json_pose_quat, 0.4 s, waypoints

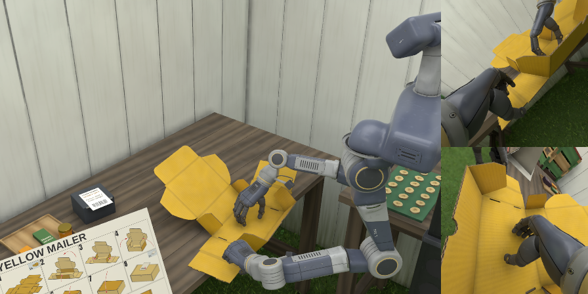R 497 75 817, 1 0 -100, 34 94 0, 55, tips 15 11 124, 21 81 125, 4 82 125, -12 82 122, -27 84 109. L 408 286 826, 47 -18 -87, -81 30 -50, 38, tips 16 -10 124, 15 -81 125, 6 -44 74, -10 -40 66, -22 -39 60. Base. Camera -271 1228 1904, 54 -68 -50, -78 -62 0
{"right": {"position": [0.497, 0.075, 0.817], "rotation": [0.006, 0.174, 0.985, 0.001], "gripper": 0.055, "thumb": [0.015, 0.011, 0.124], "index": [0.021, 0.081, 0.125], "middle": [0.004, 0.082, 0.125], "ring": [-0.012, 0.082, 0.122], "little": [-0.027, 0.084, 0.109]}, "left": {"position": [0.408, 0.286, 0.826], "rotation": [0.145, -0.552, 0.793, -0.213], "gripper": 0.038, "thumb": [0.016, -0.010, 0.124], "index": [0.015, -0.081, 0.125], "middle": [0.006, -0.044, 0.074], "ring": [-0.010, -0.040, 0.066], "little": [-0.022, -0.039, 0.060]}, "base": [0.000, 0.000, 0.000]}

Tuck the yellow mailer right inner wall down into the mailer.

{"right": {"position": [0.494, 0.074, 0.809], "rotation": [0.001, 0.224, 0.975, -0.002], "gripper": 0.054, "thumb": [0.013, 0.012, 0.125], "middle": [0.004, 0.082, 0.126]}, "left": {"position": [0.433, 0.295, 0.826], "rotation": [0.136, -0.508, 0.822, -0.220], "gripper": 0.035, "thumb": [0.015, -0.012, 0.124], "middle": [0.006, -0.043, 0.074], "ring": [-0.010, -0.041, 0.066], "little": [-0.021, -0.040, 0.059]}}
